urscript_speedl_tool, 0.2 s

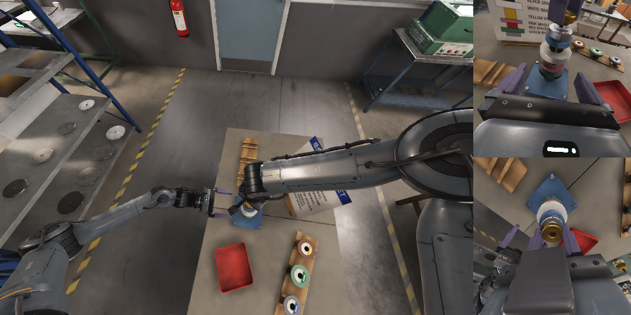R 57 647 152, 0 100 0, 75 0 -66, 39. L -34 720 162, 94 34 -5, -6 0 -100, 94. Base. Camera 859, 0 87 49, 100 0 0

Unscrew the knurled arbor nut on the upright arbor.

speedl(in_tool([0.000, 0.000, 0.000, 0.00, 0.00, -0.08]), a=5) # right
rq_move(254) # right
speedl(in_tool([0.000, 0.000, 0.000, 0.00, 0.00, 0.00]), a=5) # left
rq_move(0) # left
set_base([0.000, 0.000, 0.00])
